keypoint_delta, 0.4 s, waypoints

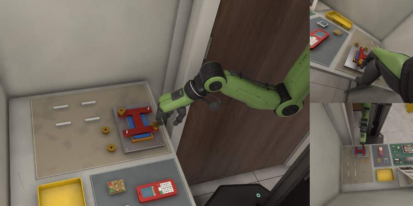R 133 825 654, 0 100 0, -100 0 -9, 19, tips 15 22 124, 15 68 125, 7 43 74, -10 40 66. Base. Camera 1706, 8 74 66, 99 -11 0

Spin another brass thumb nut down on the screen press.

R492502478504499504496499497t499500500i501504501m500500500r500501499 B500500500
